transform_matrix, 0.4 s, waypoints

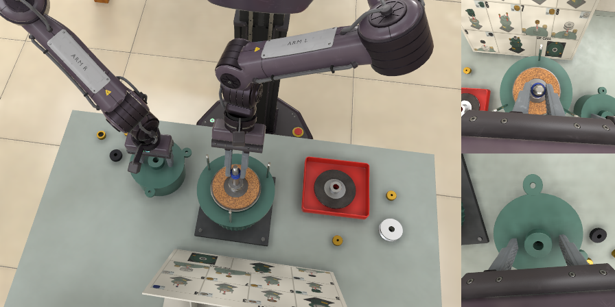R 390 -224 89, 0 0 -100, 2 -100 0, 69. L 454 6 247, 50 1 -87, 1 -100 0, 23. Base. Camera 842 75 1178, -42 -8 -90, -16 99 -2
right matrix: 1.000 0.015 0.000 0.390 0.015 -1.000 0.003 -0.224 0.000 -0.003 -1.000 0.089; gripper: 0.069
left matrix: 0.865 0.014 0.501 0.454 0.010 -1.000 0.010 0.006 0.501 -0.003 -0.865 0.247; gripper: 0.023
base: 0.000 0.000 0.000

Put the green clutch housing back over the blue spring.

right matrix: 1.000 0.015 0.000 0.390 0.015 -1.000 0.004 -0.224 0.001 -0.004 -1.000 0.090; gripper: 0.031
left matrix: 0.864 0.013 0.502 0.454 0.010 -1.000 0.008 0.006 0.503 -0.002 -0.865 0.202; gripper: 0.010
